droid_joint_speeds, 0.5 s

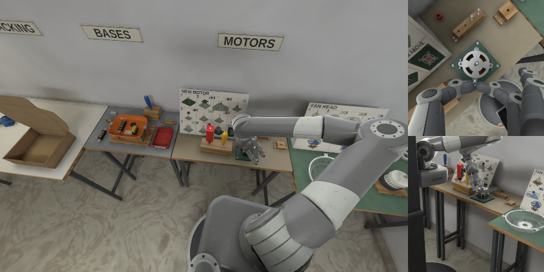R joints 44 73 72 129 103 -92 62, 513 60 117, 26 -21 -94, -60 -80 2, 1, tips 0 -15 158, 30 99 175, 0 10 160, -30 102 174. Torso joints 853. Base. Camera 9 175 910, 54 14 -83, 26 -97 0

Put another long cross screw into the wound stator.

[-0.02, 0.03, -0.05, -0.01, -0.06, 0.02, 0.01, 1.00, 0.000, 0.000, 0.000, 0.000, 0.000, 0.000, 0.000, 0.000, 0.000, 0.000, 0.000, 0.000, 0.000, 0.000, 0.000, 0.000]
